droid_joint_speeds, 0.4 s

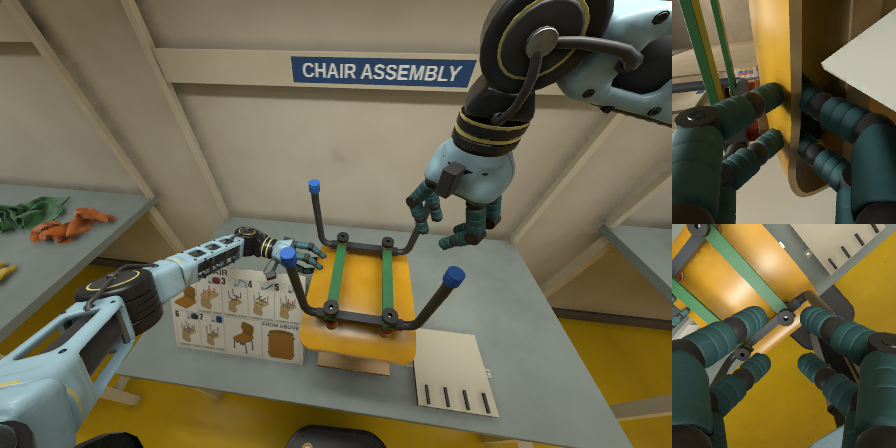R joints 127 41 -93 111 -60 101 27, 382 -128 1269, 7 -4 -100, -71 -71 -2, 20, tips 19 -19 131, 19 18 130, -19 18 130, -19 -18 130. L joints 56 34 -82 52 -19 75 61, 514 86 979, -12 -98 -17, 10 16 -98, 1, tips 18 10 130, 19 -7 130, -19 -6 130, -19 11 130. Torso joints 798. Base. Camera 136 8 1502, 72 6 -70, 8 -100 0

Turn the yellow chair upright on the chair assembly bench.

[-0.08, 0.66, -0.03, -0.07, -0.07, 0.27, -0.37, 0.88, 0.000, 0.004, 0.001, 0.000, -0.007, 0.001, 0.000, -0.005, 0.001, 0.000, 0.005, 0.001, 0.00, 0.00, 0.00, -0.01, 0.00, 0.00, 0.00, 1.00, 0.000, -0.003, -0.002, 0.000, 0.000, 0.000, 0.000, 0.000, 0.000, 0.000, 0.000, 0.000, 0.000, 0.000, 0.000, 0.000]
